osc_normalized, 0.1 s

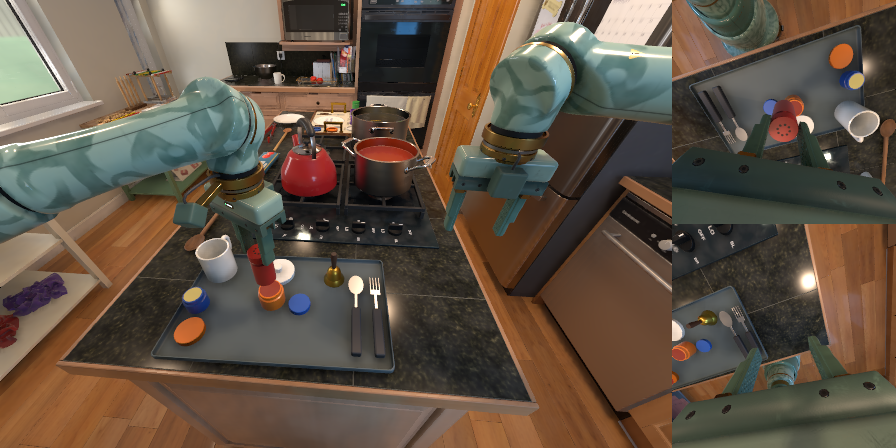R 409 -290 248, 0 -1 -100, -34 -94 1, 66. L 454 63 205, -1 0 -100, 69 72 0, 37. Base. Head -10 39. Camera 140 -15 502, 76 -13 -63, -17 -98 0

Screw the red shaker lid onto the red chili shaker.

[0.014, 0.044, 0.005, 0.019, -0.046, 0.049, -0.23, 0.060, 0.003, 0.100, -0.002, -0.003, 0.113, 1.00, 0.000, 0.000, 0.000, 0.000, 0.000]
